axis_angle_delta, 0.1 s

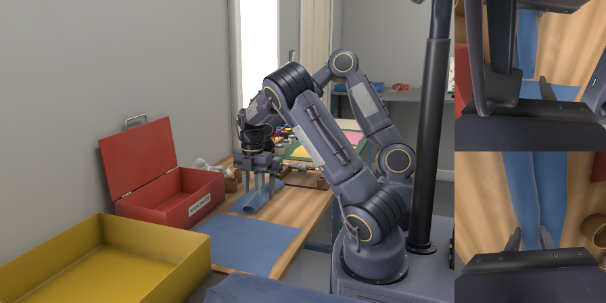R 462 -130 22, 0 1 -100, 100 0 0, 38. L 445 0 77, 0 0 -100, -100 0 0, 38. Camera -61 1112 560, 45 -85 -28, -89 -46 -4

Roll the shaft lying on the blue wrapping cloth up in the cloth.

right position: -0.2 0.0 0.0; rotation: -0.86 -0.51 0.01 0.1; gripper: 2.9
left position: 0.0 0.0 0.0; rotation: -0.46 -0.87 -0.20 0.1
